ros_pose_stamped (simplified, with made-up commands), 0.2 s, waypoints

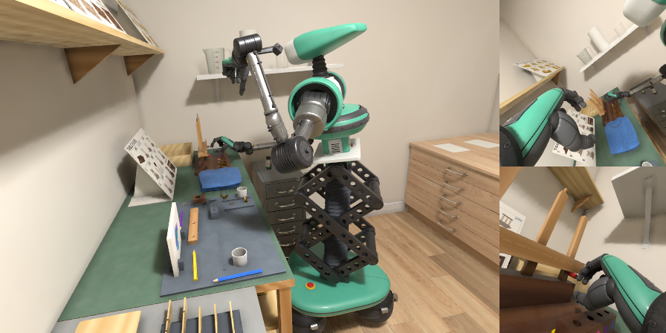R 710 -238 838, 87 9 -48, 48 -25 84, 19, tips 15 30 125, 23 64 126, 7 64 125, -10 40 66, -22 39 59. L 300 303 1240, 30 -40 -87, -51 70 -50, 57, tips 15 -11 124, 23 -83 126, 6 -82 126, -10 -40 66, -21 -39 59. Base. Camera -81 1274 1315, 33 -88 -34, -94 -32 -8
right_pose: {position: {x: 0.7095, y: -0.2380, z: 0.8376}, orientation: {x: 0.663, y: 0.546, z: 0.428, w: 0.281}}
right_gripper: {position: 0.0193}
right_thumb: {thumb_x: 0.0153, thumb_y: 0.0295, thumb_z: 0.1247}
right_index: {index_x: 0.0232, index_y: 0.0636, index_z: 0.1255}
right_middle: {middle_x: 0.0067, middle_y: 0.0640, middle_z: 0.1254}
right_ring: {ring_x: -0.0099, ring_y: 0.0400, ring_z: 0.0658}
right_little: {little_x: -0.0215, little_y: 0.0387, little_z: 0.0594}
left_pose: {position: {x: 0.3004, y: 0.3031, z: 1.2404}, orientation: {x: -0.298, y: 0.919, z: -0.243, w: 0.085}}
left_gripper: {position: 0.0567}
left_thumb: {thumb_x: 0.0153, thumb_y: -0.0108, thumb_z: 0.1245}
left_index: {index_x: 0.0234, index_y: -0.0826, index_z: 0.1256}
left_middle: {middle_x: 0.0060, middle_y: -0.0824, middle_z: 0.1257}
left_ring: {ring_x: -0.0101, ring_y: -0.0401, ring_z: 0.0660}
left_little: {little_x: -0.0210, little_y: -0.0395, little_z: 0.0592}
base: {forward: 0.0000, left: 0.0000, turn_left: 0.000}

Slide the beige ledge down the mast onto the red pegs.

right_pose: {position: {x: 0.7133, y: -0.2365, z: 0.8378}, orientation: {x: 0.661, y: 0.549, z: 0.427, w: 0.283}}
right_gripper: {position: 0.0187}
right_thumb: {thumb_x: 0.0154, thumb_y: 0.0296, thumb_z: 0.1247}
right_index: {index_x: 0.0227, index_y: 0.0635, index_z: 0.1256}
right_middle: {middle_x: 0.0071, middle_y: 0.0642, middle_z: 0.1255}
right_ring: {ring_x: -0.0100, ring_y: 0.0402, ring_z: 0.0658}
right_little: {little_x: -0.0213, little_y: 0.0387, little_z: 0.0595}
left_pose: {position: {x: 0.3003, y: 0.3031, z: 1.2405}, orientation: {x: -0.298, y: 0.919, z: -0.243, w: 0.085}}
left_thumb: {thumb_x: 0.0153, thumb_y: -0.0114, thumb_z: 0.1245}
left_ring: {ring_x: -0.0101, ring_y: -0.0401, ring_z: 0.0656}
left_little: {little_x: -0.0211, little_y: -0.0395, little_z: 0.0590}
